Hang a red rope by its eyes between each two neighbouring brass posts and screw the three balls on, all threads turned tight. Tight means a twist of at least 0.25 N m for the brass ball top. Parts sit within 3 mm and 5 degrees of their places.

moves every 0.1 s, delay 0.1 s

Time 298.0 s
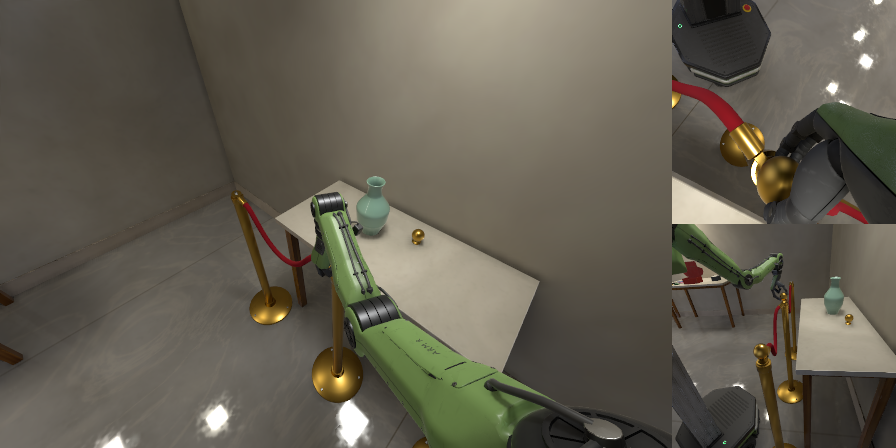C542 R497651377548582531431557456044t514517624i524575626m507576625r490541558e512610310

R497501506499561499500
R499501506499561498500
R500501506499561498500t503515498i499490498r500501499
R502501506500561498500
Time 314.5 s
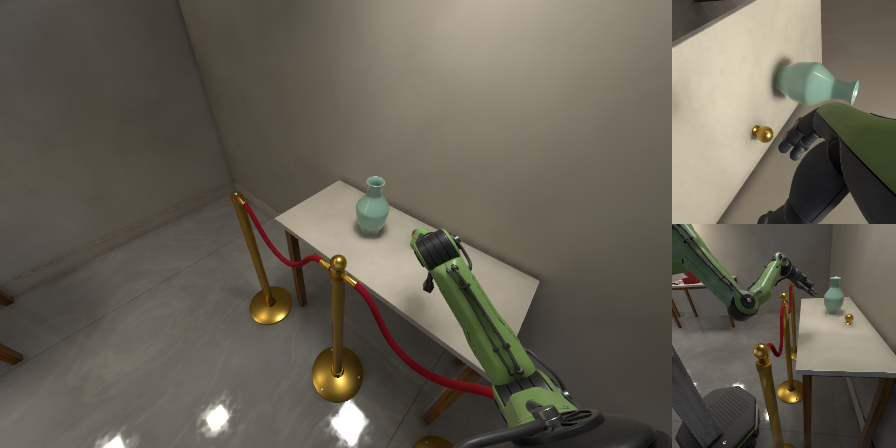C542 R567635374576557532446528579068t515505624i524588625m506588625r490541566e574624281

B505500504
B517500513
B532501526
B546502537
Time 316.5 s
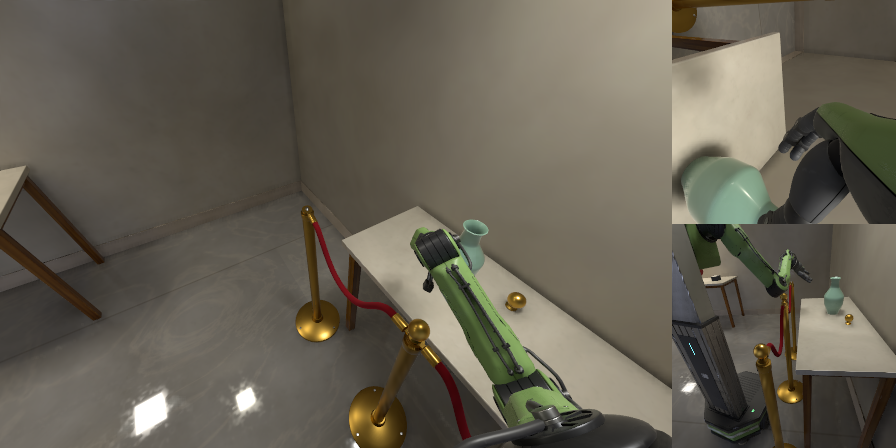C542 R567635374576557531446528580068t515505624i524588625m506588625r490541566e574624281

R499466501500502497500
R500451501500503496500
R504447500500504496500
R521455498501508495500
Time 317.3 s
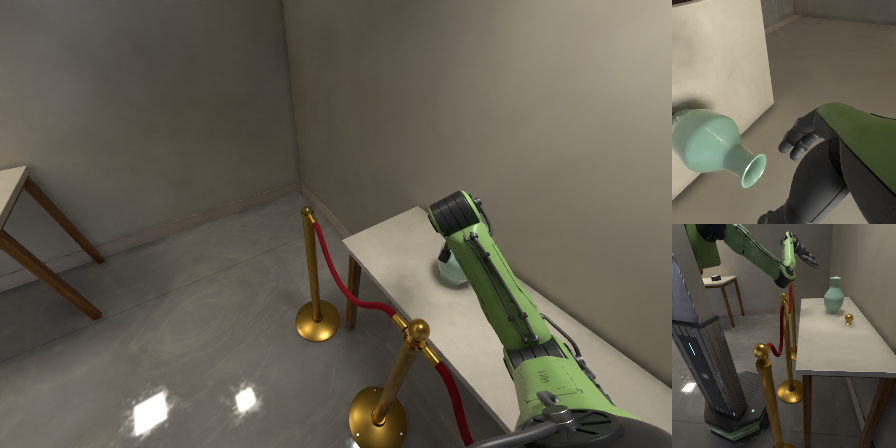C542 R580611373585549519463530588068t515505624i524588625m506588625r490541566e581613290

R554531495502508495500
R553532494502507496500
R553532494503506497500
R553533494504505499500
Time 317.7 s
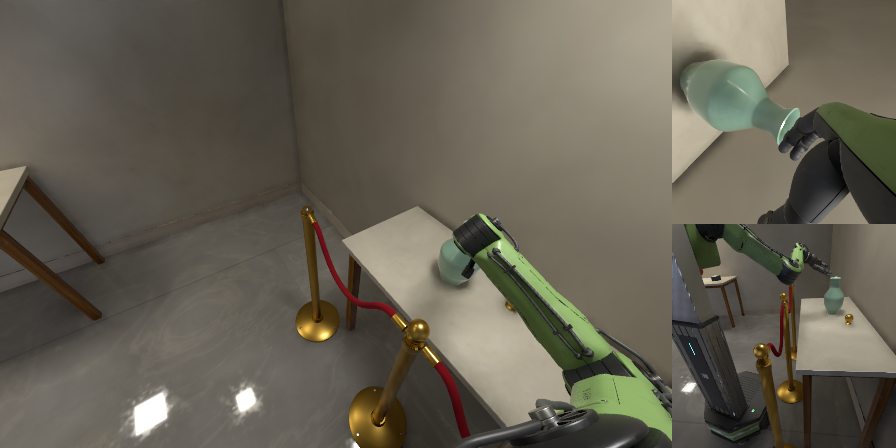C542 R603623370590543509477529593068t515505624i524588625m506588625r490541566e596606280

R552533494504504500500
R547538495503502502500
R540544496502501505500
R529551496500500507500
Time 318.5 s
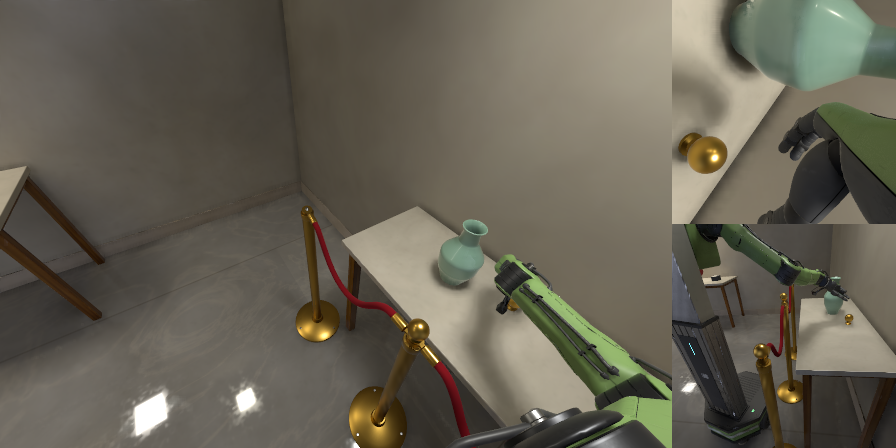C542 R633662367585552505479525595068t515505624i524588625m506588625r490541566e596609273

R499531500497498503500
R499517500
R499506500
hold
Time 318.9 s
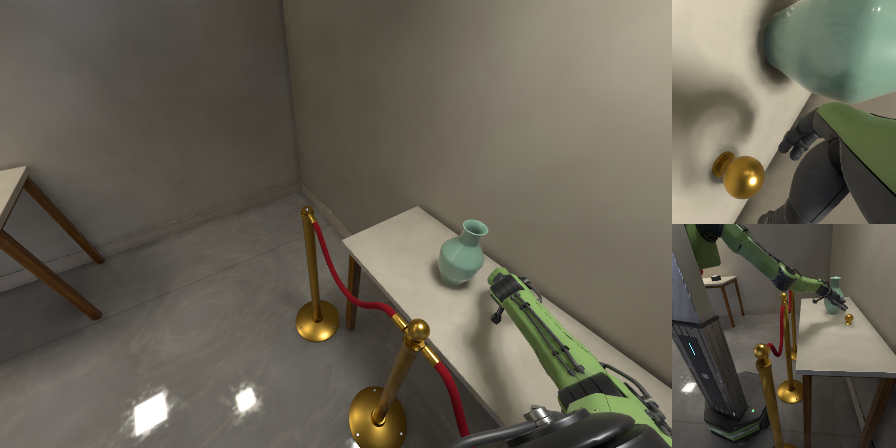C542 R633673367583555505477527593068t515505624i524588625m506588625r490541566e592612275

hold
R503506501
R508513501500500501500
R511518502499500501500
R511519502
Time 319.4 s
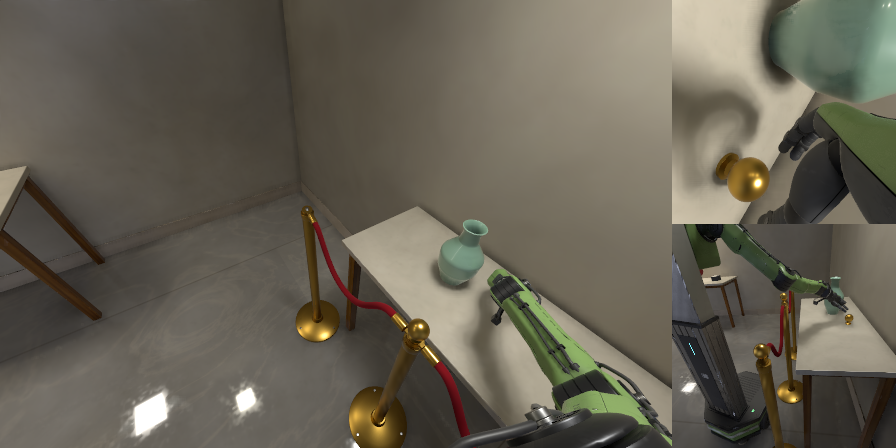C542 R635676367583556505476527593068t515505624i524588625m506588625r490541566e591613277

R510517501
R509515500
R507513500500500501500
R506510500
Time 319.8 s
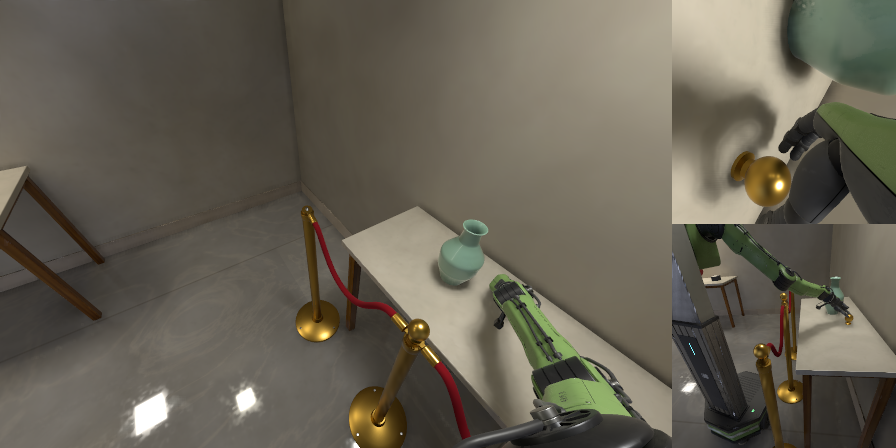C542 R639683368582557504476528593068t515505624i524588625m506588625r490541566e586614282

R503505500
hold
hold
hold
hold
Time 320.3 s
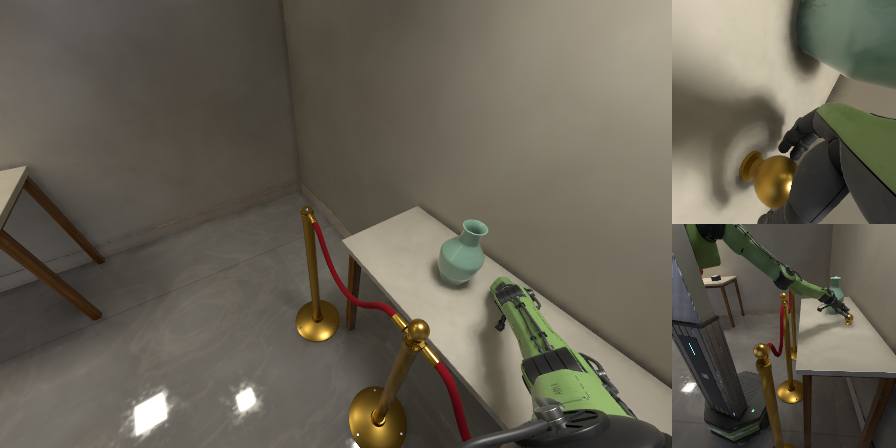C542 R641686368582557504476528593068t515505624i524588625m506588625r490541566e584614285

Rt500504500i500496500m500496500
R500500500t500505500i500495500m500495500
Rt500505500i500495500m500495500
Rt500505500i500495500m500495500
Rt500505500i500495500m500495500
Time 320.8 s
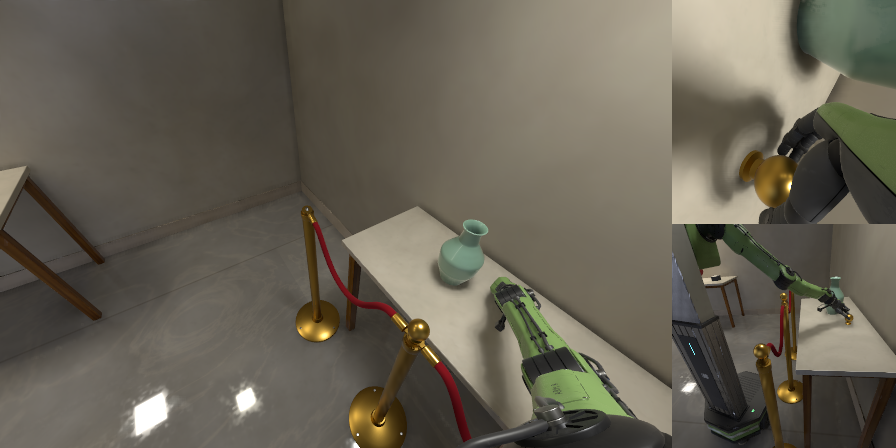C542 R641686368582557504476528593058t515510624i524583625m506583625r490541566e584614285

Ri500495500m500495500
Rt500504500i500495500m500495500
Rt500504500i500495500m500495500
Rt500504500i500495500m500495500
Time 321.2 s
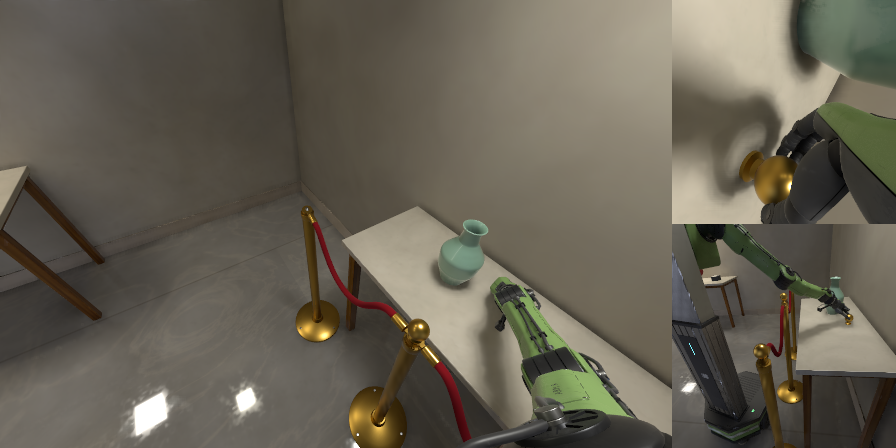C542 R641686368582557504476528593048t515514624i524577625m506577625r490541566e584614285

Rt500499500i500501500m500495500
Rt500502500i500499500m500499500
Rt501509499i500496499m500498499r500500499
Rt501517498i499492499m500496499r500500497
Rt501518497i499492499m500494498
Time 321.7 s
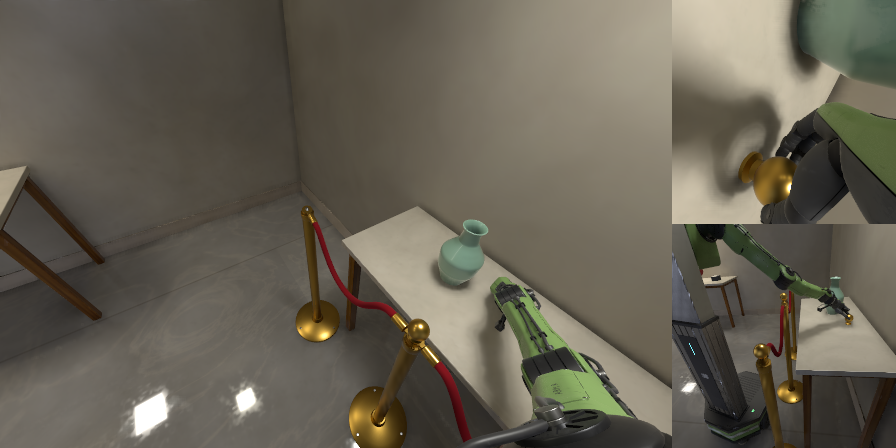C542 R641686368582557504476528593045t515515624i524576625m506574625r490541565e584614285

R500499500i499491499m500492498r500500497
R500491500500500499500r500500497
R500480500501500498500
R500465500502501497500i499490498r500500497
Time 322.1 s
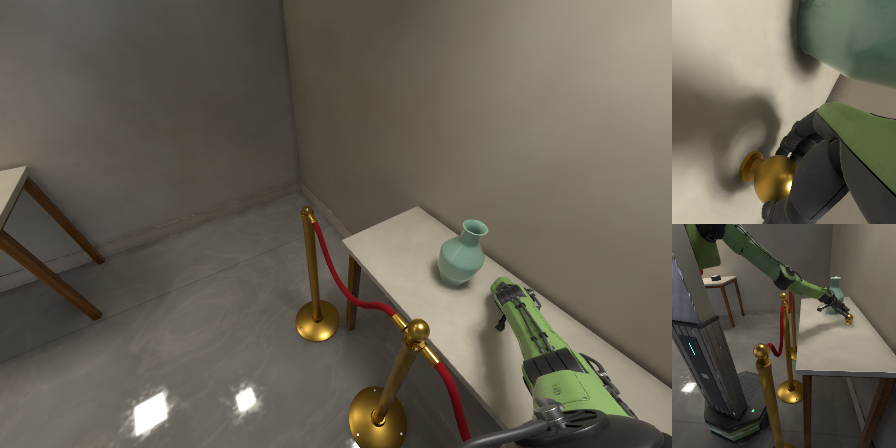C542 R641685368582557504476528593044t515517624i524576626m506575625r490541562e585614284

R499453499503501496500
R499443500504501495500r500501497
R499438500506502494500
R498435500506501494500
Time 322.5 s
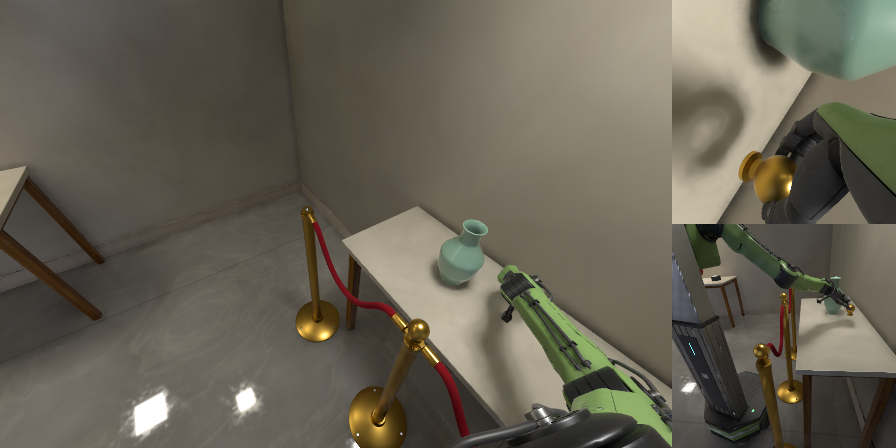C542 R641667368585552505479525594043t515516624i524576625m506574625r490541559e595609275

R494436500506500493500r500501498
R482442502504498492500
R467451504501495493500
R451470505498492495500
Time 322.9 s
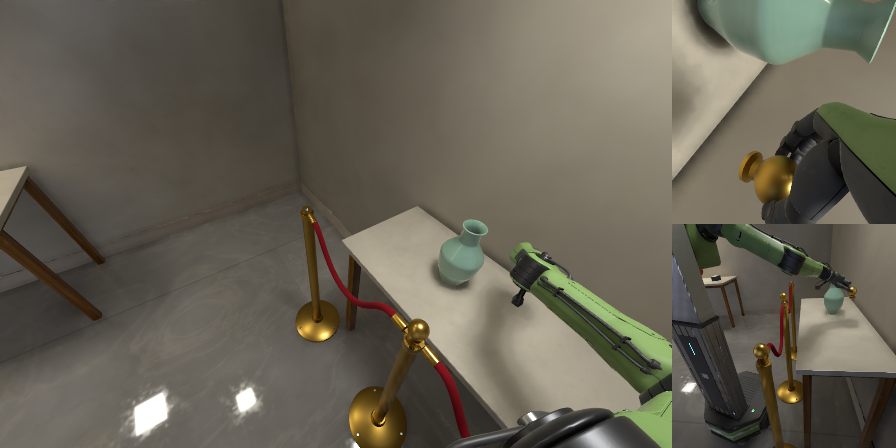C542 R638641368590543509481520596043t515516624i524576625m506574625r490542556e607593271

R441485507497489498500
R437496507496488500500
R436498507497487502500
R435500507497487503500
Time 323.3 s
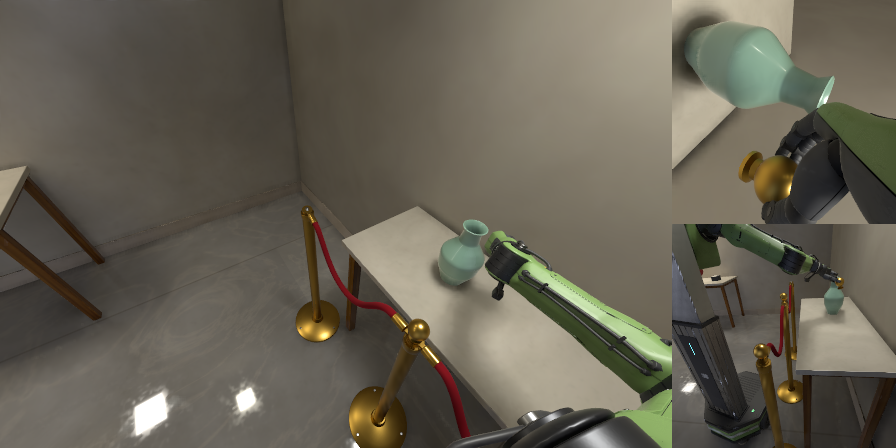C542 R612633371589540522466524591043t515516624i524575625m506574625r490543556e604599272

R436500507498487503500
R436500507498487504500
R436500507499488505500
R436500507499488505500
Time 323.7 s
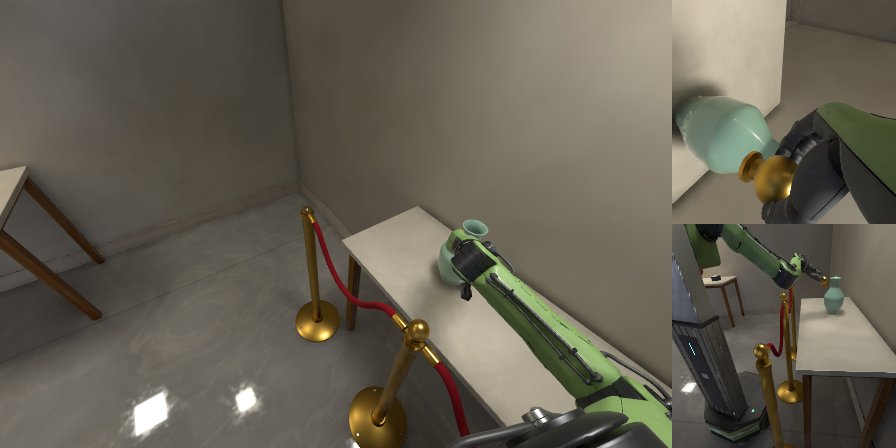C542 R589633374582545535451525583043t515516624i524575625m506574625r490543556e594611273

R436500508499487505500
R436501507498487504500
R436501507498487504500
R436501507498487504500
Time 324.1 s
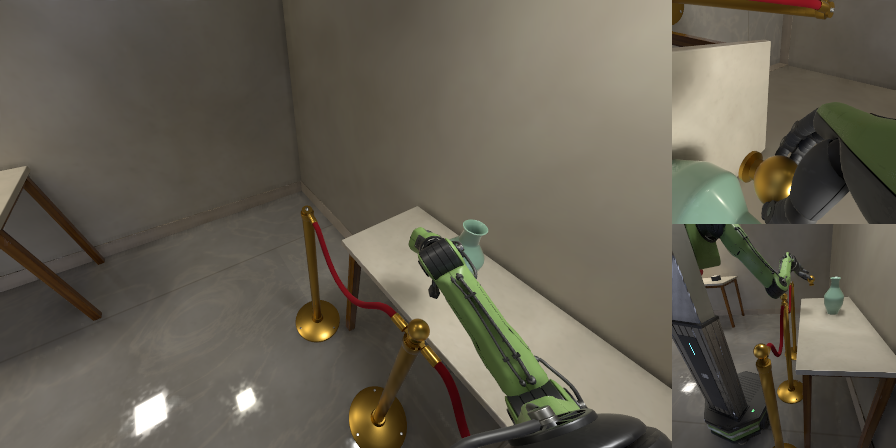C542 R562633378572551548435523573043t515516624i524575625m506574625r490543556e575625277

R436500507498486503500
R436500507497486502500
R435501507497485502500
R435501507497485501500
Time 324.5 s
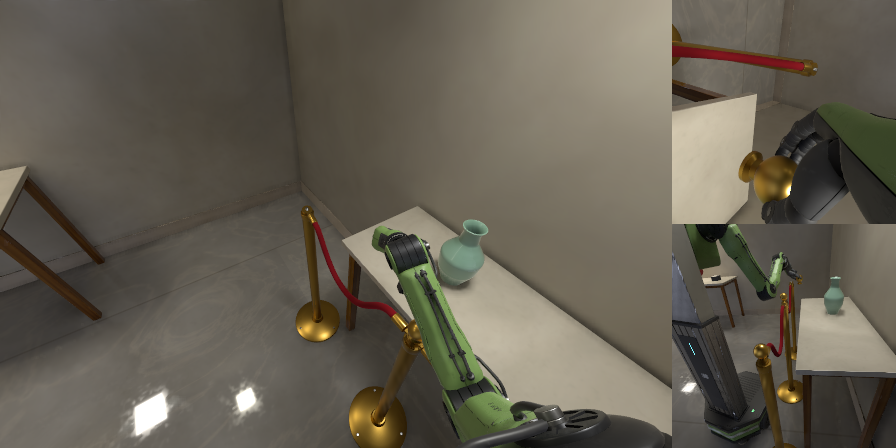C542 R535634381559555559421522558043t515516624i524575625m506574625r490543556e551632281

R436501507497484500500
R438500507498484498500
R442500506498484497500
R450500505499486497500
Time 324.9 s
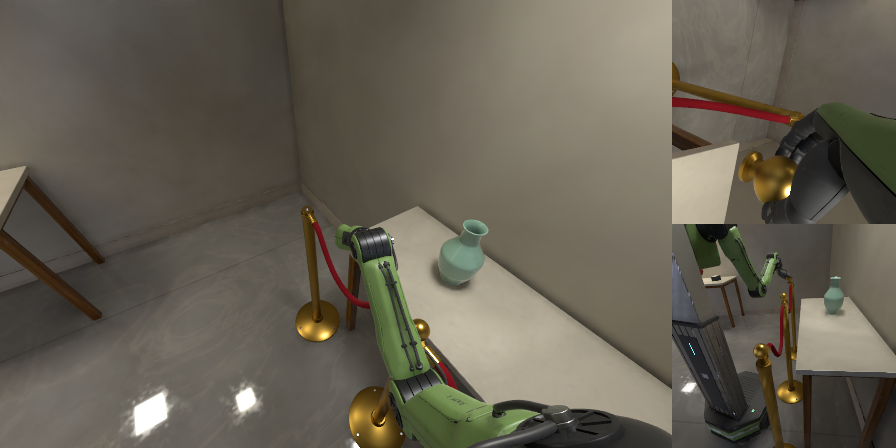C542 R509634384545558568411524538043t515516624i524575625m506574625r490543556e529632284

R460500503499489498500
R477500501499493499500
R491499500
hold
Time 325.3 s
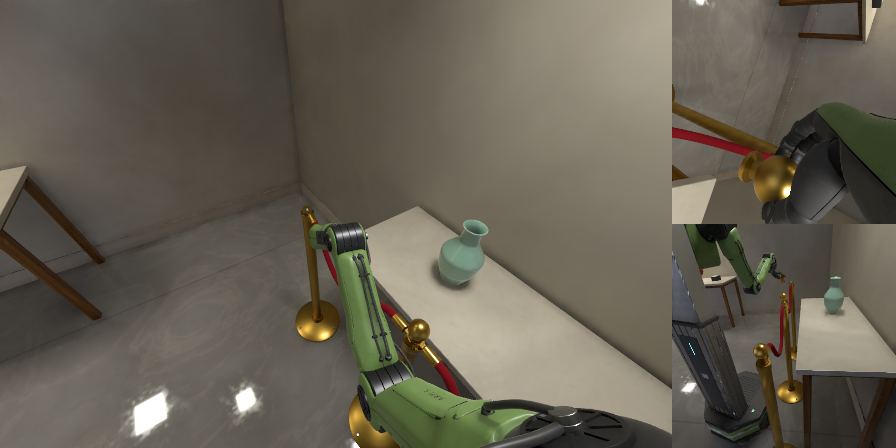C542 R493634386535557574407528523043t515516624i524576625m506574625r490543556e518630286

hold
hold
hold
B500500503
B500500511
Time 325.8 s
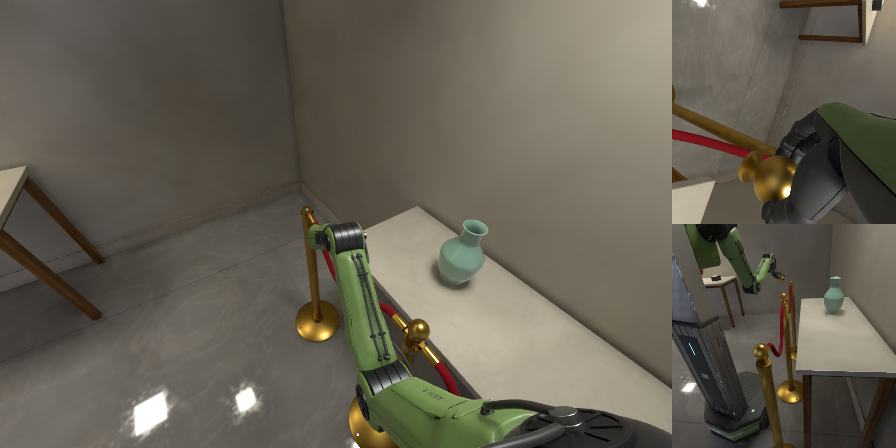C542 R492635386535558574407528522043t515516624i524576625m506574625r490543556e517630286

B500500524
R499500500 B500500538
B500500550
R498499500 B500500559
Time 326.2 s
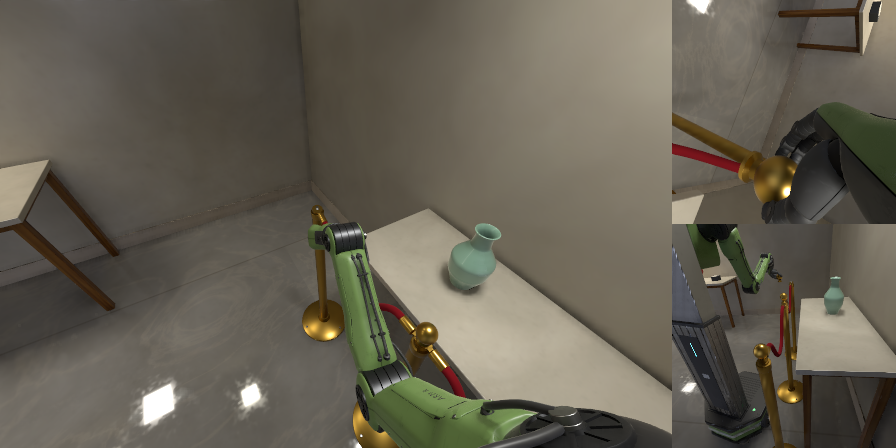C542 R492635386535558574407528522043t515516624i524575625m506574625r490543556e515630287

R499499500 B499500567
B499500574
B499500579
R499499499 B500500580
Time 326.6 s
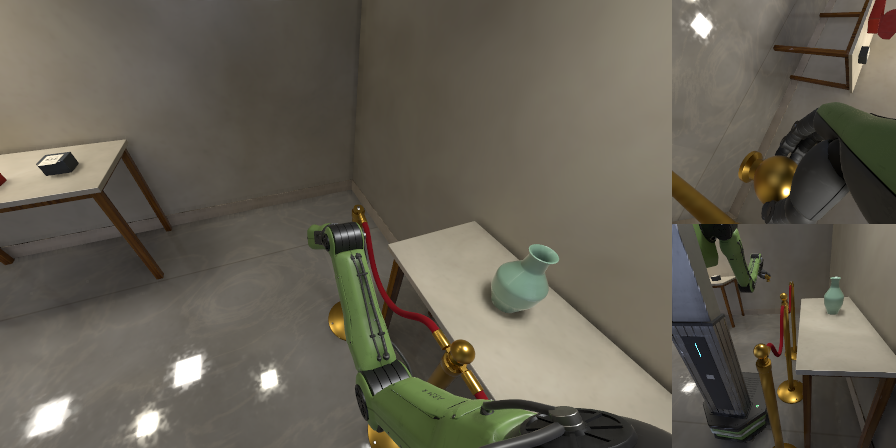C542 R492635386535558574407528522043t515516624i524575625m506574625r490543556e517629286

B500500579
B499500577
B499500572
B499500567
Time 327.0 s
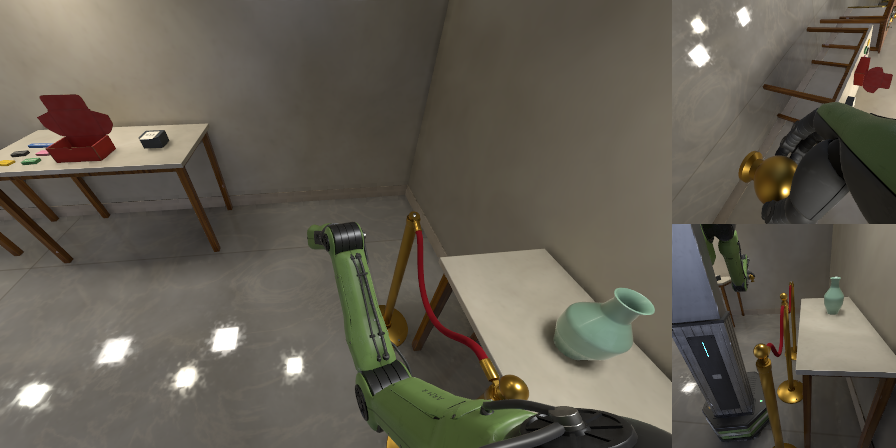C542 R492635386535558574407528522043t515516624i524576625m506574625r490543556e517629286

B499500558
R500500500 B499500547
R501499500 B499500534
B499500522
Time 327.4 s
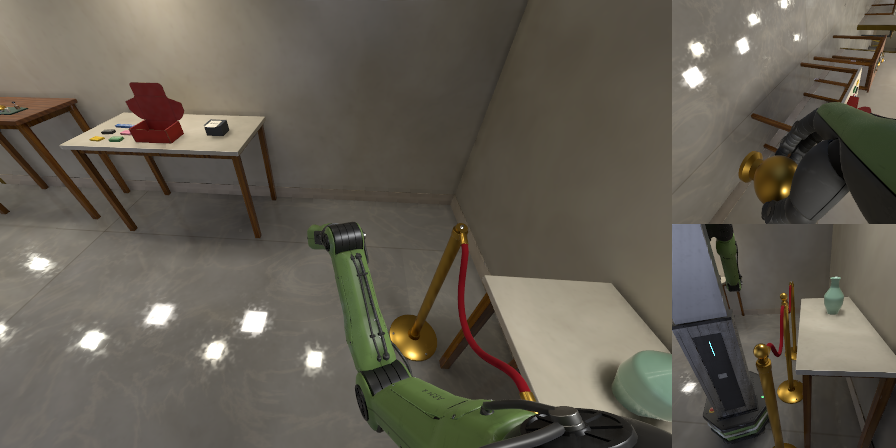C542 R492635386535558574407528522043t515516624i524576625m506574625r490543556e517630286

R501499499 B500500509
R501499499 B505500499
R501500500 B513500490
B523500482
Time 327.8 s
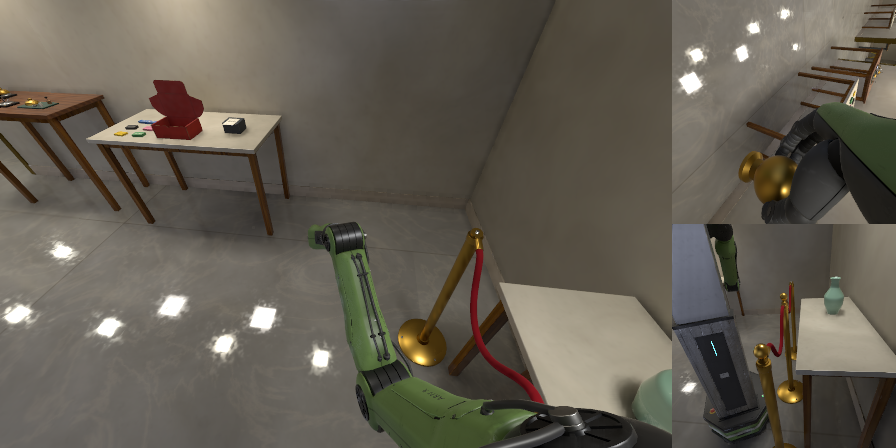C542 R492634387535558574407528522043t515516624i524576625m506574625r490543556e517630287

R499502502500500500500 B532500474
R500501502 B541499466
B550498460
R501500501 B557497456
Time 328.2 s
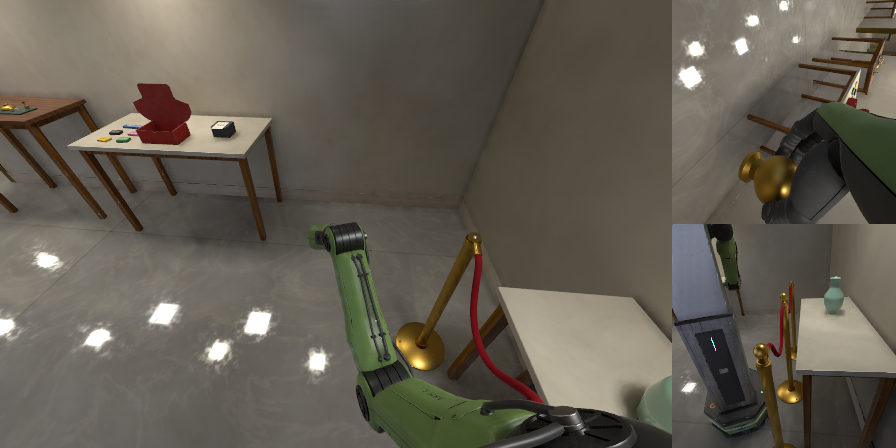C542 R492634386535557574407528523043t515516624i524576625m506574625r490543556e517630287

B562497455
B567496453
B570496451
R501500500 B573495451
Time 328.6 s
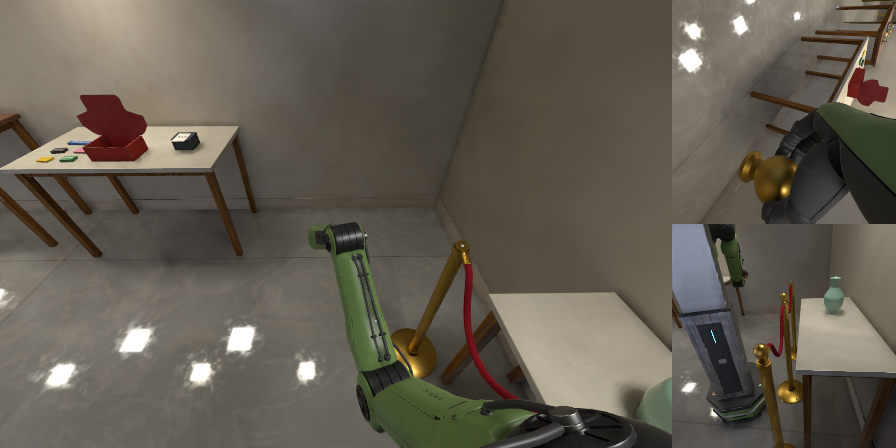C542 R493634386535557574407528523043t515516624i524576625m506574625r490543556e517630286

B573495452
B572496453
B570496456
B567496459
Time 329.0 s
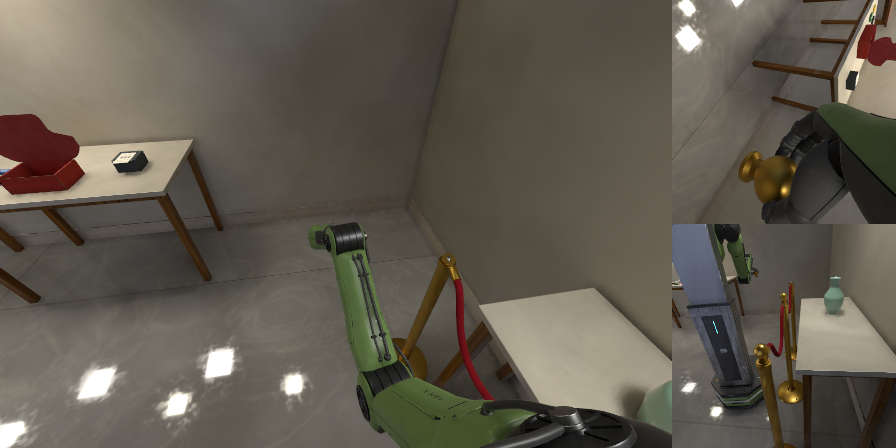C542 R493635386535557574407528523043t515516624i524576625m506574625r490543556e518630286

B562496462
B556497467
B549498472
B541498477
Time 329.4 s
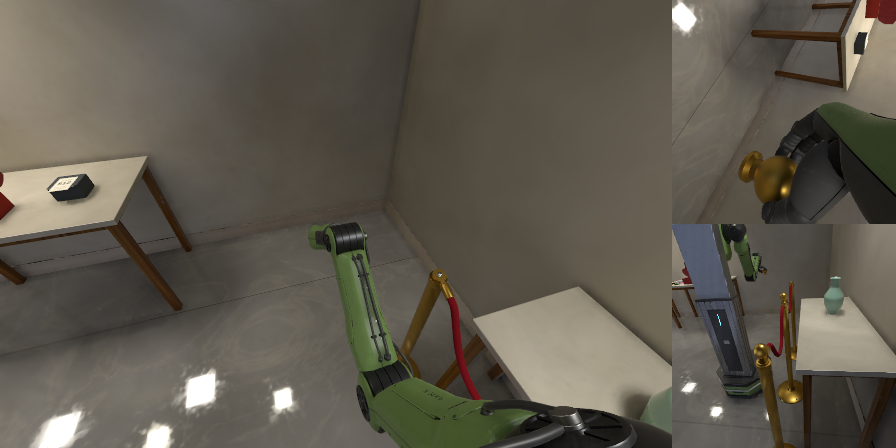C542 R493635386535558574407528523043t515516624i524576625m506574625r490543556e517630288

B532498482
R499498498 B522499488
B512499495
B504499495
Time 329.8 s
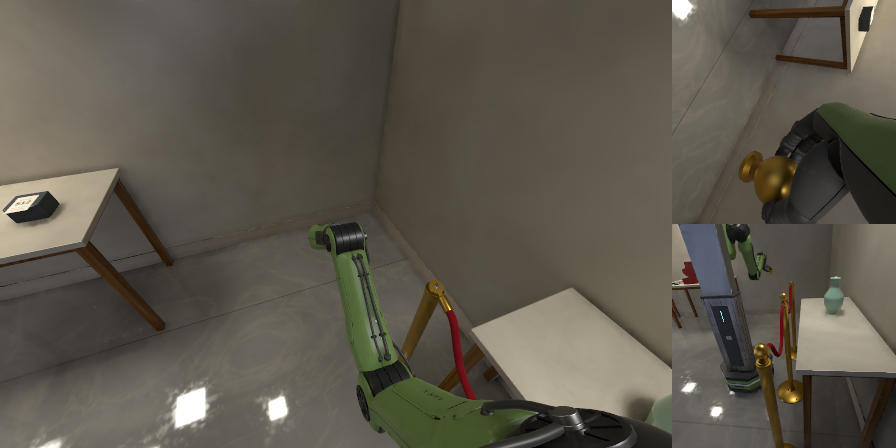C542 R492635386535558574407528522043t515516624i524576625m506574625r490543556e517630286

B500499485
B499499469
R503500500 B500499452
B500499440
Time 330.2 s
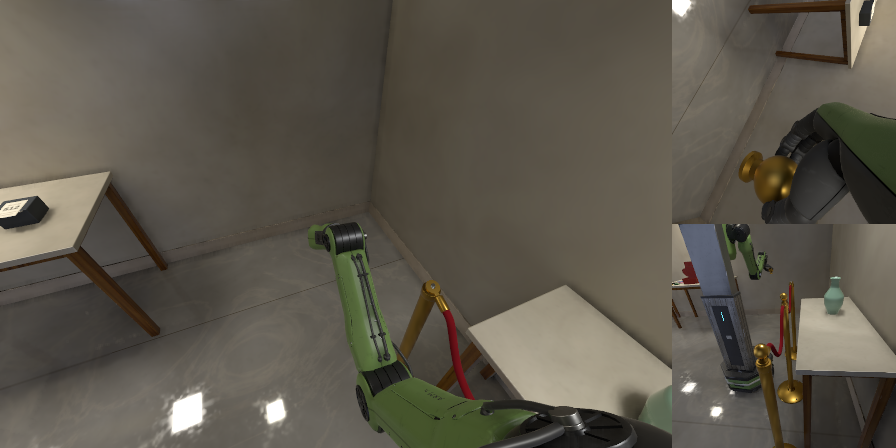C542 R493634386535557574407528523043t515516624i524576625m506574625r490543556e519630286

B500499431
R500499499500500500500 B500499426
B500499425
B500499428
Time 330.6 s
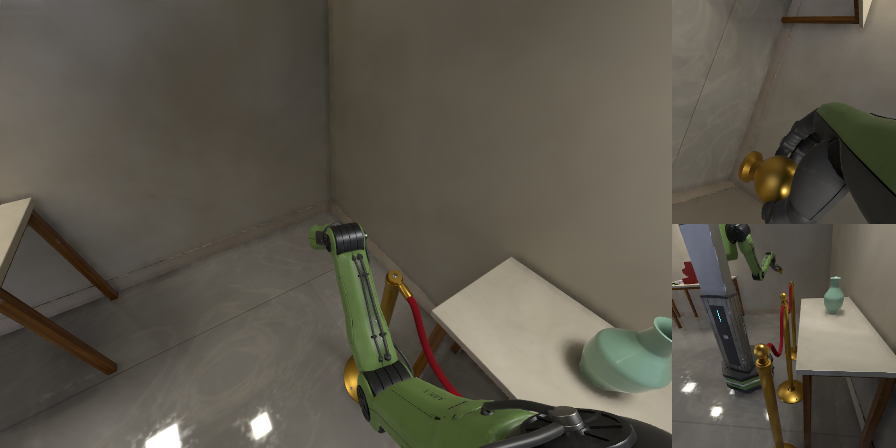C542 R493635386535557574407528523043t515516624i524576625m506574625r490543556e518630286

B499499435
B499499444
B499499457
B500499472
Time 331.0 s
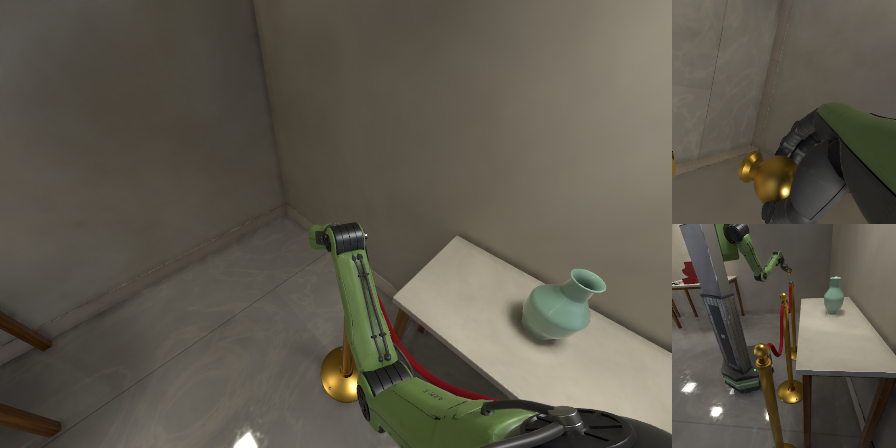C542 R493635386535557574407528523043t515516624i524576625m506574625r490543556e517630286

R499499500 B500499488
R498500501
hold
hold
